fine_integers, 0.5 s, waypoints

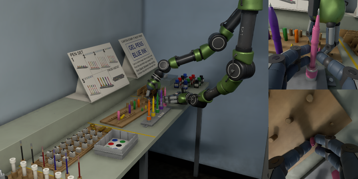R 620 -1 880, 0 -1 -100, -69 -72 0, 5, tips 0 -11 146, 12 11 147, -12 10 147. L 529 19 925, 98 -1 -17, -1 -100 0, 8, tips 0 13 146, 12 -12 147, -12 -11 147. Base. Camera -95 1711 1545, 42 -85 -30, -90 -44 0
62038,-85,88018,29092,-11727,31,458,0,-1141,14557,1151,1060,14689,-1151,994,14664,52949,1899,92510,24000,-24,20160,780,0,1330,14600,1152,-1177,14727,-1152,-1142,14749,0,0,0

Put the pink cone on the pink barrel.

62045,-84,88012,29050,-11734,22,50,0,-869,14540,1151,709,14544,-1151,731,14652,52877,1854,92468,23997,-76,20159,0,0,1095,14563,1151,-913,14685,-1151,-842,14649,-1,-54,0
